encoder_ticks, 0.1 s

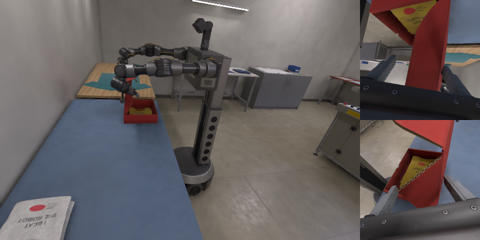R joints 91 23 -104 51 -68 64 9, 605 -149 244, -31 76 -57, 90 43 8, 98. L joints 93 23 -113 50 -62 71 9, 607 168 245, -33 -76 -57, 89 -45 8, 99. Torso joints 789. Base. Camera 622 1415 714, -27 -84 -46, -96 24 12
3084,2309,859,2623,1278,2780,2147,98,3111,2307,763,2613,1339,2858,2155,99,789,0,0,2048

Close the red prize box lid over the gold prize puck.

3112,2292,793,2630,1293,2805,2100,98,3135,2296,710,2629,1359,2869,2115,99,789,0,0,2048
